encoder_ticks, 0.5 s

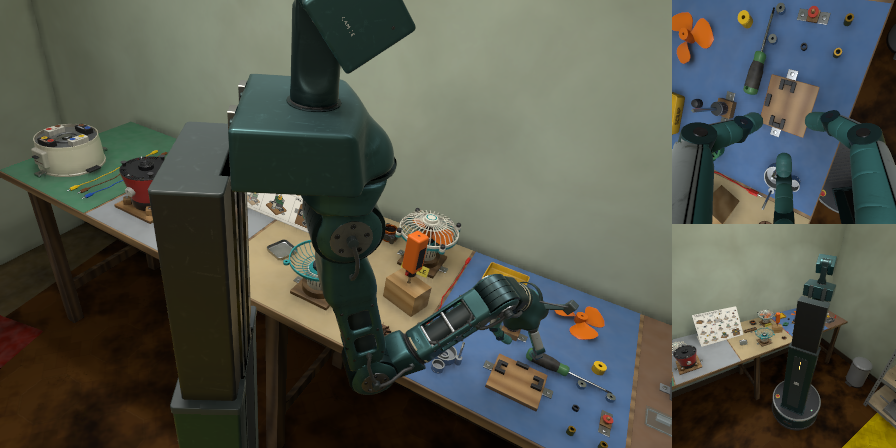R joints -11 7 123 22 -72 150, 508 132 970, 38 12 -92, -67 -65 -36, 52, tips 0 -34 153, 30 17 153, -30 17 153. Torso joints 714. Base. Camera 24 -603 1747, 6 83 -56, 100 -2 7
1920,2131,3445,2301,1230,3756,52,0,-34,153,30,17,153,-30,17,153,714,0,0,2048

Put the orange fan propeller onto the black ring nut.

1920,2131,3447,2301,1230,3757,52,0,-34,153,30,18,153,-29,17,153,714,150,0,2046
